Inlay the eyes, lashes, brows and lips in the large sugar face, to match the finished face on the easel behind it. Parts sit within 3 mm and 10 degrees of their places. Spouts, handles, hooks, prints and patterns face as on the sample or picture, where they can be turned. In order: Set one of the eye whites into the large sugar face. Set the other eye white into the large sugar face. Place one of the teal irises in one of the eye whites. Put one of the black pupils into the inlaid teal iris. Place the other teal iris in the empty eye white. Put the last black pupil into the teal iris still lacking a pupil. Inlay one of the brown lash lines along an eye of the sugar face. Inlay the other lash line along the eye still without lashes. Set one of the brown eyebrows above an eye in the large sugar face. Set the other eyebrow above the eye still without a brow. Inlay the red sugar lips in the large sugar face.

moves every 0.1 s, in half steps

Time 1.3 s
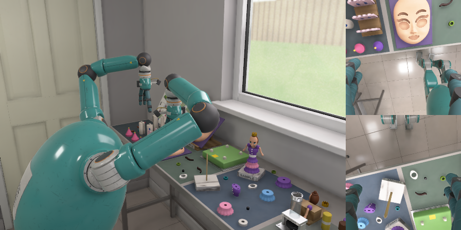C517 R498616542500600500466500594126t500425646i512574647m488574647e522572472 L463604623501600500534500406126t500575645i512426647m488426647e390563628

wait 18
Rt500501500i500499500m500499500 Lt500499500i500501500m500501500
R502506501500498500500t500509500i500491500m500491500 Lt500491500i500509500m500509500
R503512505t500512500i500488500m500488500 Lt500488500i500512500m500512500
R503514505500498500500t500511500i500489500m500489500 Lt500489500i500511500m500511500
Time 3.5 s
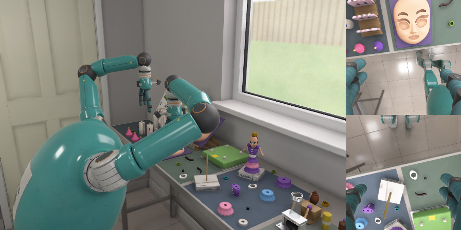C517 R499618543500600500465500594112t500435646i512564647m488564647e523572472 L463604623501600500534500406113t500566646i512436647m488436647e390563628

R503514505500496500500t500508499i500490499m500490499 Lt500491500i500511500m500511500
R503514505t500507500i500489500m500489500 Lt500493500i500511500m500511500
R503516505500496500500t500506500i500489500m500489500 Lt500494500i500511500m500511500
R505518507500496500500t500506500i500488500m500488500 Lt500494500i500511500m500511500
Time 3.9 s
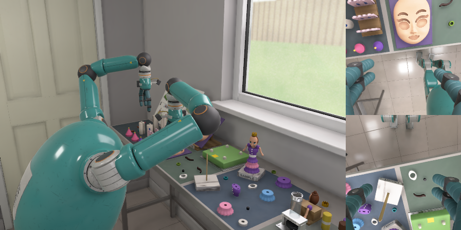C517 R499621544500600500462500592092t500443646i512552647m488552647e524574473 L463604623501600500534500406092t500557646i512448647m488448647e390563628

R505522509500496500500t500507500i500489497m500489497 Lt500494499i500511497m500511497
R507524511500494500500t500507500i500489493m500489493 Lt500493499i500511493m500511493
R507526511500494500500t500508500i500488487m500488487 Lt500492500i500512488m500512488
R507526511500494500500t500509497i500488486m500488486 Lt500491498i500512486m500512486
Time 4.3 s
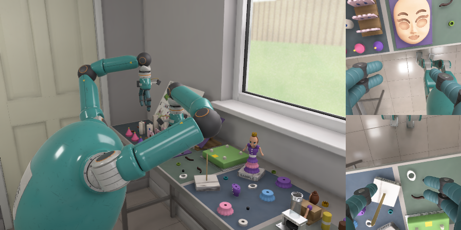C517 R501626546500600500458500591068t500451646i512536638m488536638e525577475 L463604623501600500534500406069t500549645i512463638m488463638e390563628

R507528511500494500500t500509494i500489490m500489490 Lt500491495i500511490m500511490
R507528511500494500500t500509491i500495495m500495495 Lt500491492i500511495m500511495
R507526511500494500500t500510488i500497499m500497499 Lt500490488i500510498m500510498
R507528511500492500500t500511489i500497500m500497500 Lt500489488i500506499m500506499
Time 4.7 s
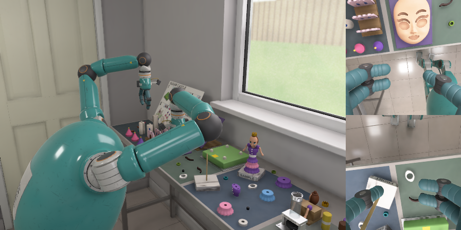C517 R502632548500600500454500589047t500464635i512529631m488529631e526581477 L463604623501600500534500406043t500536636i512476631m488476631e390563628

R508530512500492500500t500510492i500497500m500497500 Lt500490492i500505500m500505500
R507530513500494500500t500507497i500499500m500499500e502510507 Lt500493496
R507528513501494498500t500497504i500498499m500498499 Lt500494499i500502500m500502500
R507528511501494498500t500494503i500499500m500499500 Lt500495500
